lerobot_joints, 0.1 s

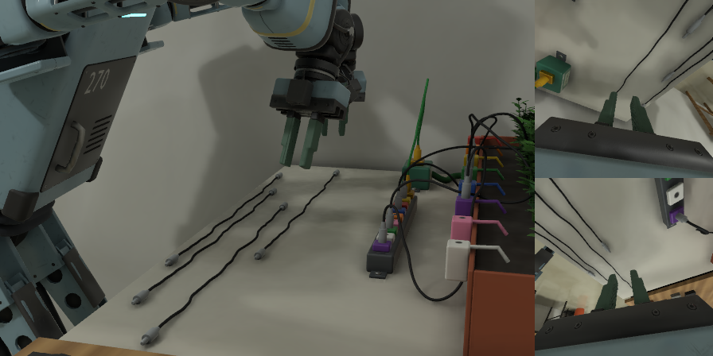R joints 130 24 -116 95 104 -95 -1, 474 -185 159, -17 -38 -91, 92 -40 0, 24. L joints 132 30 -122 97 99 -85 -17, 500 231 141, -7 33 -94, -98 -20 0, 25. Torso joints 435. Base. Camera 606 -1312 386, -15 96 -22, 99 15 0
{"right_j1.pos": 129.6, "right_j2.pos": 23.5, "right_j3.pos": -115.7, "right_j4.pos": 95.1, "right_j5.pos": 103.8, "right_j6.pos": -94.7, "right_j7.pos": -0.6, "right_grip.pos": 22, "left_j1.pos": 132.1, "left_j2.pos": 29.5, "left_j3.pos": -121.8, "left_j4.pos": 96.9, "left_j5.pos": 98.7, "left_j6.pos": -85.4, "left_j7.pos": -17.3, "left_grip.pos": 22, "t1.pos": 435.0, "forward.pos": 0.0, "left.pos": 0.0, "turn_left.pos": 0.0}

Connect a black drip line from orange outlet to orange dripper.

{"right_j1.pos": 127.5, "right_j2.pos": 17.0, "right_j3.pos": -119.3, "right_j4.pos": 96.3, "right_j5.pos": 101.9, "right_j6.pos": -98.9, "right_j7.pos": -0.3, "right_grip.pos": 22, "left_j1.pos": 131.2, "left_j2.pos": 32.2, "left_j3.pos": -126.4, "left_j4.pos": 99.6, "left_j5.pos": 89.1, "left_j6.pos": -90.4, "left_j7.pos": -23.3, "left_grip.pos": 22, "t1.pos": 435.7, "forward.pos": 0.2, "left.pos": 0.0, "turn_left.pos": 0.0}
